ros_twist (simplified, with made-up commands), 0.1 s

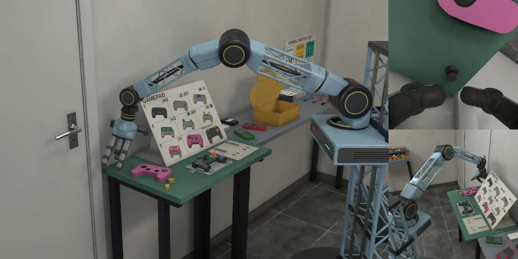R 981 -106 858, 23 -4 -97, 18 98 0, 16, tips 0 -21 158, 30 124 157, 0 19 160, -30 125 157. Camera 719 1862 1683, -3 -94 -34, -100 3 1

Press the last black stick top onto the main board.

twist: {linear: {x: 0.002, y: -0.001, z: -0.007}, angular: {x: 0.00, y: 0.00, z: 0.00}}
gripper: {position: 0.017}
thumb: {thumb_x: 0.000, thumb_y: 0.000, thumb_z: 0.000}
index: {index_x: 0.000, index_y: 0.000, index_z: 0.000}
middle: {middle_x: 0.000, middle_y: 0.000, middle_z: 0.000}
ring: {ring_x: 0.000, ring_y: 0.000, ring_z: 0.000}
